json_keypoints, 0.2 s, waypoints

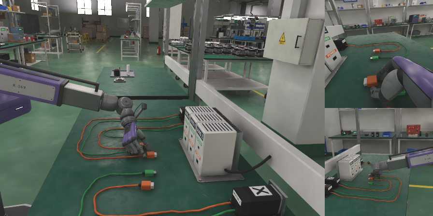R 736 118 19, 66 -2 -75, -2 -100 1, 17, tips 15 22 122, 15 72 123, 6 36 87, -9 31 78, -18 32 70. Base. Camera 996 -693 499, -23 92 -32, 97 25 4
{"arm": {"points": [656.5, 119.9, 108.7, 736.3, 135.9, 18.7, 735.4, 99.2, 18.8], "thumb": [15.1, 22.4, 122.0], "index": [15.1, 72.2, 123.2], "middle": [6.1, 36.2, 87.3], "ring": [-8.7, 31.4, 78.1], "little": [-18.3, 32.5, 70.4]}, "base": [0.0, 0.0, 0.000]}

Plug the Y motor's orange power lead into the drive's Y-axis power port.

{"arm": {"points": [656.7, 119.2, 104.8, 736.3, 135.7, 14.7, 735.7, 99.8, 14.8], "thumb": [15.1, 23.0, 122.0], "index": [15.1, 69.2, 123.2], "middle": [6.0, 36.2, 87.0], "ring": [-8.4, 30.9, 77.5], "little": [-18.3, 32.4, 71.5]}, "base": [0.0, 0.7, 0.000]}
